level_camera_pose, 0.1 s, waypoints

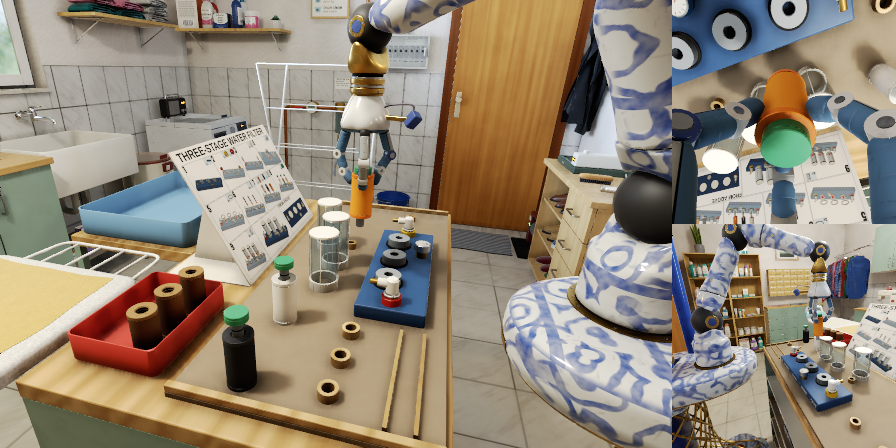R 54 193 704, 0 100 0, -90 0 -43, 34, tips 0 -24 145, 23 13 145, -22 12 145. Base. Camera 422, 1 37 93, 100 -2 0
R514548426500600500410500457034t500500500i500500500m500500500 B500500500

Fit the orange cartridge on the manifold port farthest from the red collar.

R525554441500600500406500465021t500519491i474486486m526488486
